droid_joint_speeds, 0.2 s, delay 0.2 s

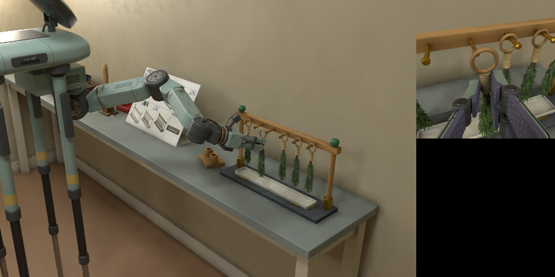R joints 46 107 109 70 136 90 -100, 565 -686 212, 90 -28 -34, -30 -95 -3, 13. Torso joints 618. Base. Camera -600 -1713 892, 61 68 -40, 74 -67 1

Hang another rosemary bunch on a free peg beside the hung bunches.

[0.00, 0.00, 0.00, 0.00, 0.00, 0.00, 0.00, 0.91, 0.000, 0.000, 0.000, 0.00]
